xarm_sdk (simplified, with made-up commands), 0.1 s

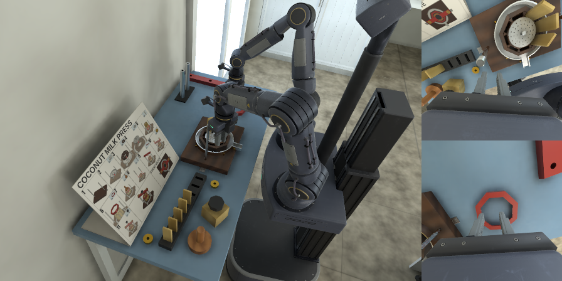R 367 -356 69, 0 0 -100, -39 -92 0, 34. L 367 49 173, 1 -1 -100, -57 -82 0, 22. Base. Camera 302 865 1005, 9 -69 -72, -98 -19 7
right.set_servo_cartesian([367.4, -356.1, 69.0, 180.0, 0.0, -22.8])
right.set_gripper_position(262)
left.set_servo_cartesian([367.4, 49.0, 172.8, 180.0, -0.5, -34.5])
left.set_gripper_position(168)
base.move(0.0, 0.0, 0.0)

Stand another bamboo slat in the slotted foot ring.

right.set_servo_cartesian([367.5, -356.2, 68.9, 179.9, 0.0, -22.8])
right.set_gripper_position(266)
left.set_servo_cartesian([388.3, 104.8, 160.9, 180.2, -0.3, -27.5])
base.move(0.0, -0.2, 0.0)
